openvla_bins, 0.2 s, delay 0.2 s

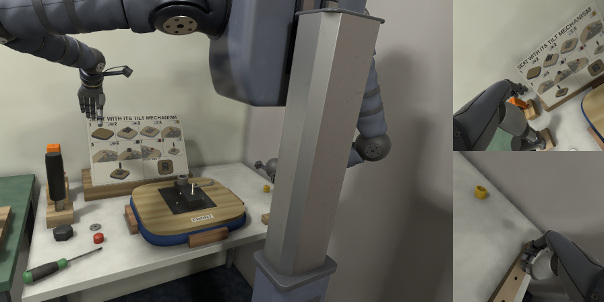R 228 226 1106, -8 95 31, 79 -13 60, 3, tips 16 38 125, 24 54 125, 7 57 126, -10 41 61, -21 40 55. L -439 -108 954, -8 95 31, 47 31 -82, 96, tips 15 12 123, 21 -106 124, 4 -106 125, -13 -107 122, -28 -104 102. Base. Camera 589, 8 -95 -31

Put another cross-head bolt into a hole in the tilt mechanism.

122 109 115 129 120 125 0 128 128 128 128 128 128 128 128 128 128 128 128 128 128 128 128 128 128 128 128 128 255 128 128 128 128 128 128 128 128 128 128 128 128 128 128 128 128 128 128
